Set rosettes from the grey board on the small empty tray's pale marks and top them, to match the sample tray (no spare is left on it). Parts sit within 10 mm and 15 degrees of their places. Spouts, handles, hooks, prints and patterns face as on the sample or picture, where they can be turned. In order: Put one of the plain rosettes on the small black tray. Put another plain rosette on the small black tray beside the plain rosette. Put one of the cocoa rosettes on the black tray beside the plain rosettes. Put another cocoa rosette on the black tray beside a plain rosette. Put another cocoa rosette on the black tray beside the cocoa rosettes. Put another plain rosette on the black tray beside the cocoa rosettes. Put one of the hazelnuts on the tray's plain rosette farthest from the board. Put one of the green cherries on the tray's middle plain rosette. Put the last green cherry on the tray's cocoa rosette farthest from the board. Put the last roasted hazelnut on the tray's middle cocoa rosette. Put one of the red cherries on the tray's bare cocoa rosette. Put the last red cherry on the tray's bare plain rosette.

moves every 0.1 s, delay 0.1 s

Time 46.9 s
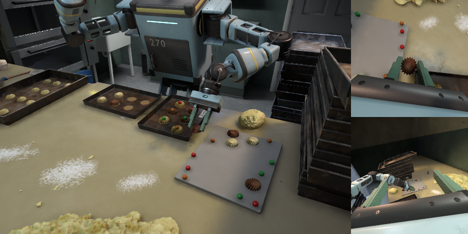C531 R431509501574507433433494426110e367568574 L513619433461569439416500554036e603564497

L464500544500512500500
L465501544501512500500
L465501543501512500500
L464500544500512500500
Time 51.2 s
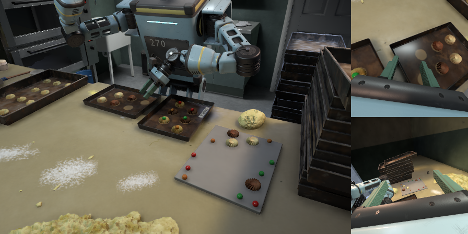C531 R431509501574507433433494426110e367568575 L466618492435569469457500590052e577573484

L534500455499488500500
L534500456499488500500
L534500456500489500500
L535500456500489500500
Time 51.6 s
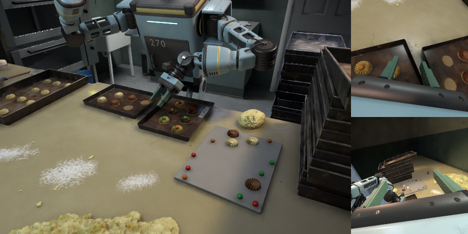C531 R431509501574507433433494426110e367568574 L481618472441569457442501581052e591569490

L535500455499488500500
L535500455499488500500
L535500456500489500500
L535500456500489501500
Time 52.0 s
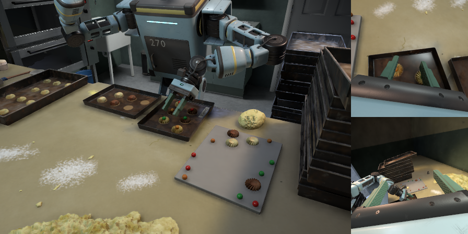C531 R431509501574507433433494426110e367568574 L497618452449568448429501570052e600566495

L534500456499488500500
L534500456499488500500
L534499456500489500500e503495502
L535500456500489500500e502494501
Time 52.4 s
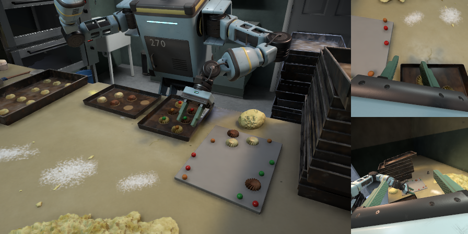C531 R431509501574507433433494426110e367568575 L511619432459568439417500556052e603564497

L535499455499488500500e499496499
L535501457500488500500
L535500456500488500500
L535499456499489500500
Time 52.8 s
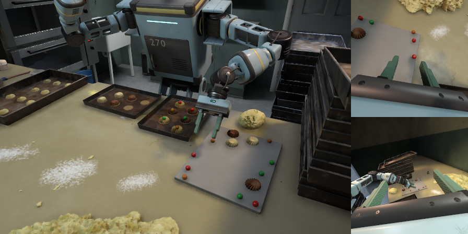C531 R431509501574507433433494426110e367568575 L527619413470568433409500541052e602563496

L534499457499489500500
L535500457499488500500
L534503457499488500500
L533506458500489500500
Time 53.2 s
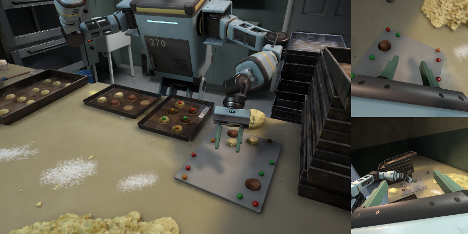C531 R431509501574507433433494426110e367568575 L542619393482567428403500525052e596565492

L528509464500491500500
L522510472499493500500
L514510482499495499500
L509507489500496499500
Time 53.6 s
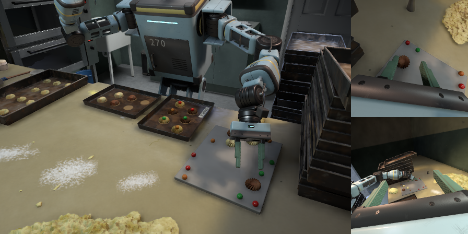C531 R431509501574507433433494426110e367568575 L553623378491567426401500512052e587568487

L504503495
hold
hold
L499508498
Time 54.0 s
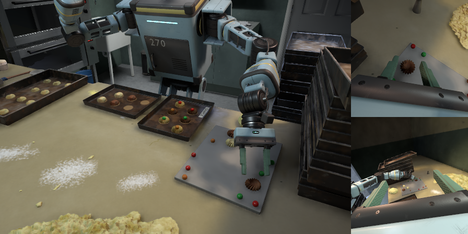C531 R431508501574507433433494426110e367568575 L555624376493567426400501510052e586568487

L499515496500501501500
L499517496
L500515497499500500497
L499512499499500500496
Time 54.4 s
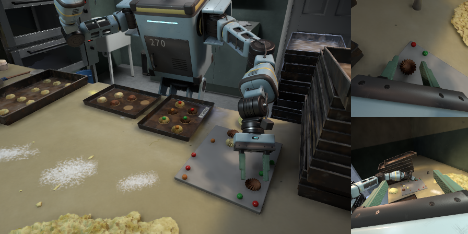C531 R431509501574507433433494426110e367568575 L554630375492567426401500511052e582572486

L500507500500500500500
L500503500500500500497
hold
L500501500500500500497
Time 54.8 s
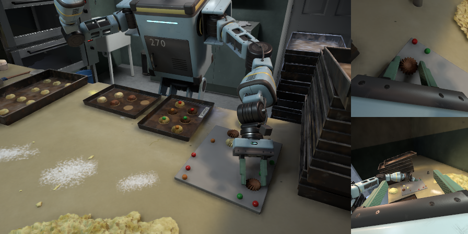C531 R431509501574507433433494426110e367568575 L554633375492567426401500510045e581573486

hold
L500500500500500500497
hold
hold
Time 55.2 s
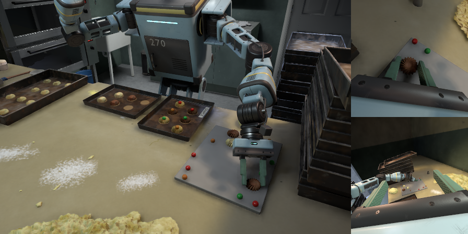C531 R431509501574507433433494426110e367568575 L554633375492566426401500511040e581573486

L500500500500500500497
hold
L500499500
L500495500500500500497
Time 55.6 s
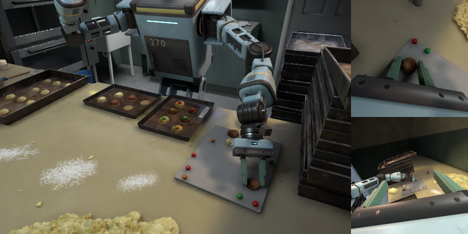C531 R431509501574507433433494426110e367568575 L554633375492567426401500511037e581573486

L499489501e504491499
L495482506500501500500
L488476513500503500500
L478478524501506500500
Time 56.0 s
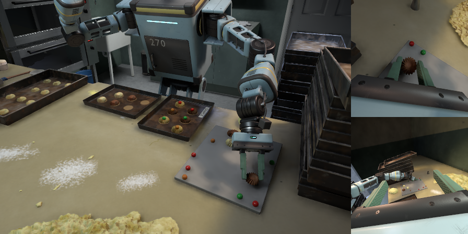C531 R431509501574507433433494426110e367568575 L552625378491566426401500513036e586568487

L469481533501509500497
L464487539500511500496
L462493541500511500508
L461499542500511500500
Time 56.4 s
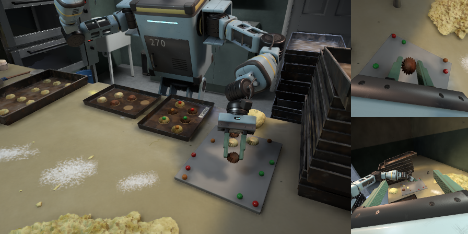C531 R431509501574507433433494426110e367568575 L537619394480567428404500527034e596565492

L461500541500511500508
L461501541501511500500
L461501541501511500508
L461501541500512500500e501499500
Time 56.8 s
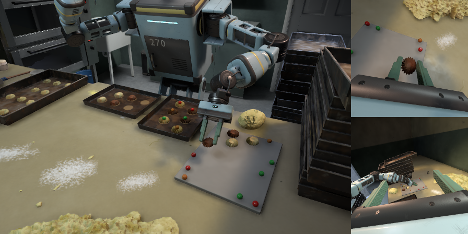C531 R431509501574507433433494426110e367568575 L520619413469567433409500542034e599565494

L462500542500512500500e499499499
L461500542501511500500e497501498
L462500541501511500500e493503496
L461502542500511500500e491504494
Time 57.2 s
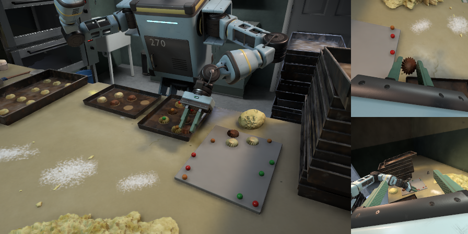C531 R431508501574507433433494426110e367568575 L504619431458567439418500558034e597566493

L461501542500511500500
L461500541500511500500
L462500541500511500500
L462500542501511501500
